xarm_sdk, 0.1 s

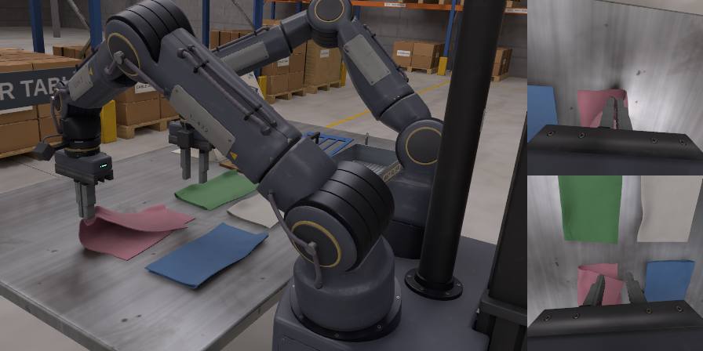R 544 -85 107, 0 0 -100, -100 -9 0, 35. L 604 168 86, 0 0 -100, 100 2 0, 4. Base. Camera -159 743 491, 50 -80 -33, -84 -54 5
right.set_servo_cartesian([543.8, -84.9, 106.8, 179.7, -0.1, -84.8])
right.set_gripper_position(271)
left.set_servo_cartesian([604.1, 168.3, 85.7, -179.9, -0.1, 90.9])
left.set_gripper_position(28)
base.move(0.0, 0.0, 0.0)

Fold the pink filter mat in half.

right.set_servo_cartesian([543.9, -84.9, 106.7, 179.8, -0.1, -84.8])
left.set_servo_cartesian([617.8, 168.6, 93.0, -179.8, -0.1, 90.9])
left.set_gripper_position(0)
base.move(0.0, -0.1, 0.0)
